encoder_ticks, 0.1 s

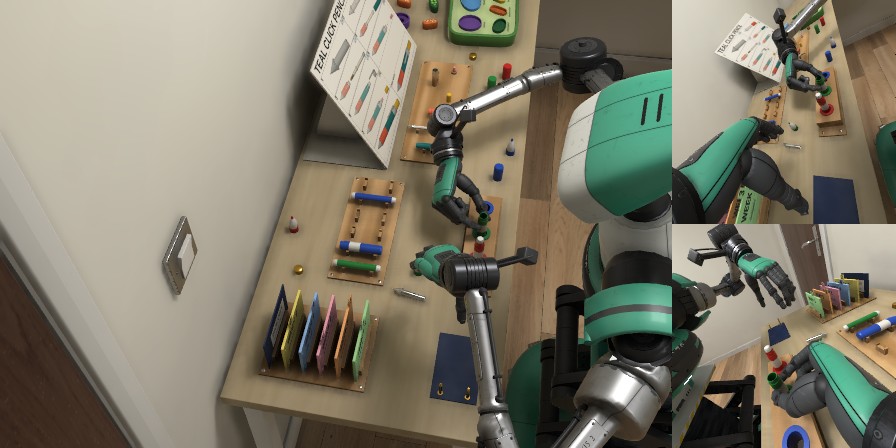R joints 57 72 -51 116 139 -70 -12, 351 -126 70, -75 44 -50, 51 86 0, 7, tips 16 30 124, 16 59 126, 6 45 64, -10 42 57, -22 42 51. L joints 91 65 -56 139 92 -72 14, 389 86 137, 0 0 -100, -49 87 0, 96, tips 15 12 123, 21 -106 124, 4 -106 125, -13 -107 122, -28 -104 102. Torso joints 127. Base. Camera 352 859 1298, 18 -60 -78, -98 -21 -6
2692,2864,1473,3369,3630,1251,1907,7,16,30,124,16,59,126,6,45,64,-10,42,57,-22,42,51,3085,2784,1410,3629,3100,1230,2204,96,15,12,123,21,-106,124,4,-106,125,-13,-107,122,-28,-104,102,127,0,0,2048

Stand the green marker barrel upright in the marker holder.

2692,2864,1473,3368,3630,1251,1908,0,17,34,123,17,55,125,6,45,64,-10,42,57,-21,41,51,3085,2784,1410,3629,3100,1230,2204,96,15,12,123,21,-106,124,4,-106,125,-13,-107,122,-28,-104,102,127,0,0,2048
